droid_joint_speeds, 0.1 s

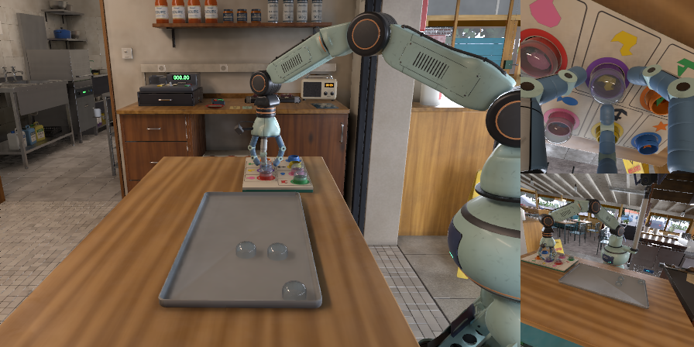R joints 14 50 61 2 62 62, 617 -154 44, 0 0 -100, 24 -97 0, 50, tips 0 -33 146, 28 16 146, -29 17 146. Torso joints 287. Base. Camera 177 991 389, 36 -89 -30, -93 -37 -1

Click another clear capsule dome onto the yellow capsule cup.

[0.00, -0.13, -0.03, 0.00, 0.15, 0.00, 0.64, 0.000, 0.000, 0.000, 0.000, 0.000, 0.000, 0.000, 0.000, 0.000, 0.000, 0.000, 0.000, 0.00]
